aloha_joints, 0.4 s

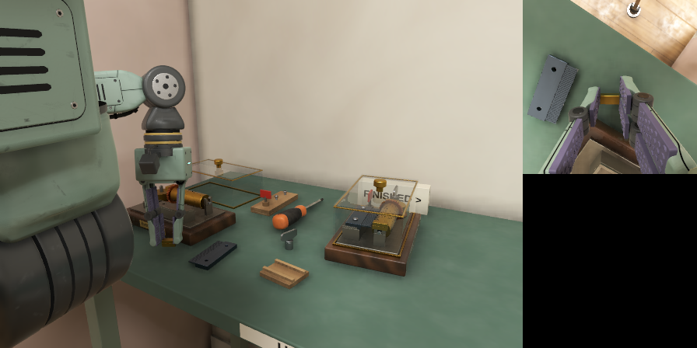R joints -91 101 80 124 67 97 120, 534 162 865, -16 -7 -98, -42 91 0, 22. Torso joints 594. Base. Camera 80 -282 1143, 84 47 -28, 48 -88 -3
[-1.588, 1.762, 1.401, 2.160, 1.167, 1.691, 2.099, 0.18, 0.594, 0.000, 0.000, 0.000]

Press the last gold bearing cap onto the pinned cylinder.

[-1.582, 1.833, 1.342, 2.112, 1.119, 1.660, 1.868, 0.00, 0.594, 0.000, 0.000, 0.000]
